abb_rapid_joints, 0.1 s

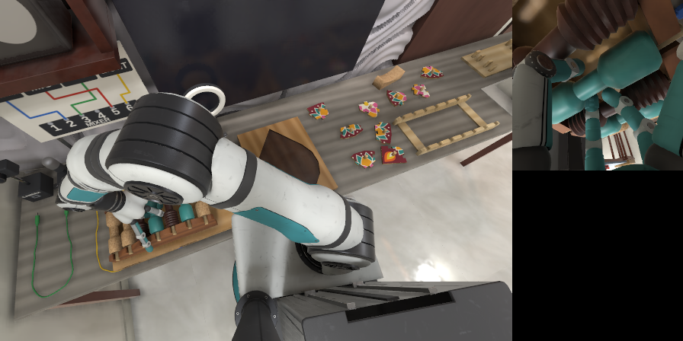R joints -72 41 95 -11 61 157, 256 462 121, 6 -32 -94, 19 -93 33, 28, tips 0 -37 147, 112 -37 129, 8 11 144, -14 6 148, -113 -37 129. Torso joints 679. Base. Camera 1 181 843, 43 -7 -90, -16 -99 0
MoveAbsJ [-71.6,41.3,95.1,-10.7,60.7,156.9], vmax, fine, tool0;
g_MoveTo 28.0;
Set_thumb [0.0,-36.8,146.8];
Set_index [112.2,-36.6,129.1];
Set_middle [7.7,11.2,143.9];
Set_ring [-14.3,6.2,148.4];
Set_little [-112.8,-36.6,129.0];
Set_torso [679.1];
Set_base [0.0,0.0,0.0];

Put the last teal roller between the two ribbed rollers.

MoveAbsJ [-71.5,40.9,95.2,-10.5,60.9,156.6], vmax, fine, tool0;
g_MoveTo 37.7;
Set_thumb [0.0,-37.1,146.5];
Set_index [112.6,-36.7,128.5];
Set_middle [15.7,15.2,148.9];
Set_ring [-20.3,12.2,151.4];
Set_little [-112.1,-36.5,128.8];
Set_base [0.1,0.0,0.0];
